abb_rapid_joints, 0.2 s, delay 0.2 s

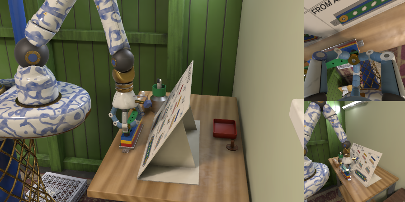R joints -31 31 -36 135 44 24 98, 385 -10 81, 2 -1 -100, -77 -64 -1, 24, tips 0 -21 133, 14 11 132, -14 15 133. Torso joints 577. Base. Camera 647 -1020 669, -15 89 -42, 99 17 0
MoveAbsJ [-30.9,30.5,-35.9,135.2,44.4,24.4,98.0], vmax, fine, tool0;
g_MoveTo 23.8;
Set_thumb [0.0,-21.2,132.7];
Set_index [14.4,10.7,132.1];
Set_middle [-14.0,15.0,133.4];
Set_torso [576.9];
Set_base [0.0,0.0,0.0];

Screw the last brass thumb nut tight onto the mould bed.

MoveAbsJ [-31.6,30.9,-36.4,134.8,43.9,25.1,98.9], vmax, fine, tool0;
g_MoveTo 33.8;
Set_thumb [0.0,-26.9,132.6];
Set_index [21.7,13.6,131.8];
Set_middle [-22.2,15.1,132.5];
Set_base [0.0,0.1,0.0];
